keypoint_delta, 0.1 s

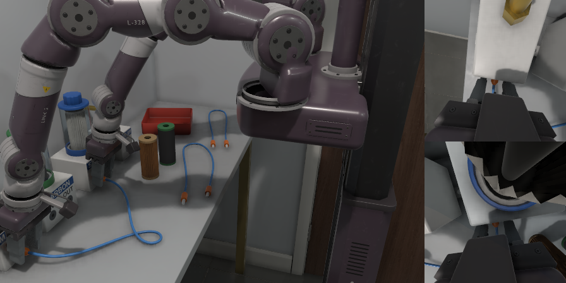R -290 545 895, -20 98 6, 30 0 95, 36. L -374 545 615, -20 98 6, 29 0 96, 36. Base. Camera 1382, 0 44 90, 100 0 0

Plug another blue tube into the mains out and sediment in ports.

R500499500498499496500499504 L499498500501500505498500496 B500500500
